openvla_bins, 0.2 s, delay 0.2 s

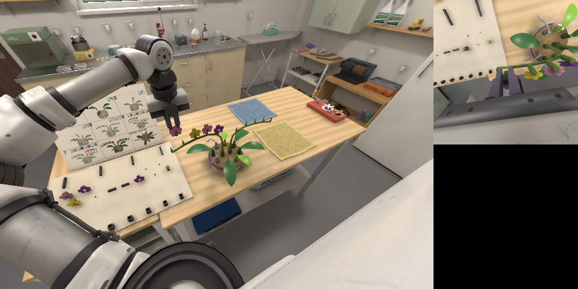R -138 -51 524, 1 70 71, 90 -32 30, 12. Base. Camera 606, 0 -70 -72

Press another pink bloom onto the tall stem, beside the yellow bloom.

130 132 132 128 128 128 0 128 128 128
